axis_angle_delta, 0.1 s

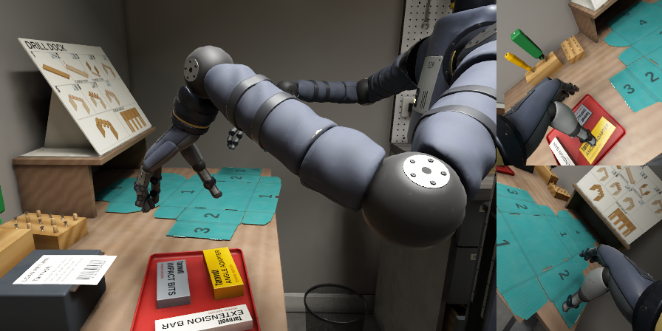R 553 -282 83, 14 8 -99, 83 53 16, 96, tips 15 -12 123, 21 106 124, 4 106 125, -13 107 122, -28 104 102. L 558 283 122, -18 -17 -97, -98 -1 18, 96, tips 15 12 123, 21 -106 124, 4 -106 125, -13 -107 122, -28 -104 102. Base. Camera 333 835 339, 19 -94 -27, -98 -20 0

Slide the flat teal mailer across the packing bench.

right position: 0.0 0.0 0.0; rotation: 0.98 0.04 0.19 0.1; thumb: 0.0 0.0 0.0; ring: 0.0 0.0 0.0
left position: 2.4 -6.0 -2.3; rotation: 0.72 0.11 -0.68 6.2
base: 0.0 0.0 0.0
